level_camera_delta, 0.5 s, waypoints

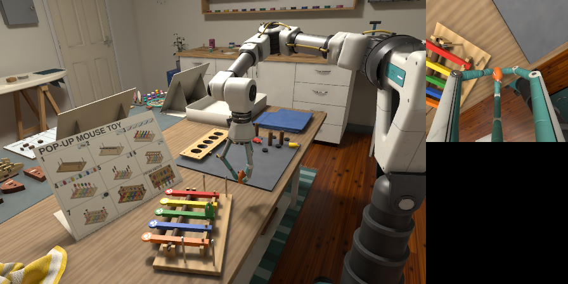R 74 512 779, 0 100 0, 99 -1 -11, 18, tips 0 -15 197, 14 9 198, -12 8 198. Base. Camera 612, -2 44 90, 100 4 0

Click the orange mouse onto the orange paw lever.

R424485359499579500536t500537483i452471470m547472470 B500501500
